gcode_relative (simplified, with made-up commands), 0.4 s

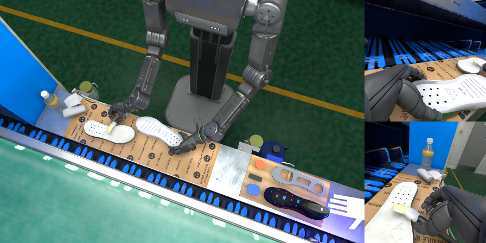R 450 -300 40, 50 -12 -86, -20 -98 2, 30, tips 12 18 105, 17 60 106, 3 61 105, -10 61 102, -23 63 92. L 449 3 26, -14 -75 -65, -98 18 -1, 69, tips 14 1 104, 18 -79 105, 4 -81 105, -10 -82 102, -23 -78 91. Base. Camera 781 188 1252, -33 -14 -93, -34 94 -2

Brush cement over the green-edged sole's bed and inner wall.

T1 G91 G1 X0.2 Y0.5 Z-15.9 A0.0 B0.0 C0.0 S29.8
T2 G91 G1 X0.0 Y0.0 Z0.0 A0.0 B0.0 C0.0 S56.1
T2 M100 (thumb) 0.2 3.2 0.5
T2 M100 (index) 0.1 -1.7 0.2
T2 M100 (middle) -1.0 -1.1 -0.1
T2 M100 (little) 2.3 0.1 -0.2
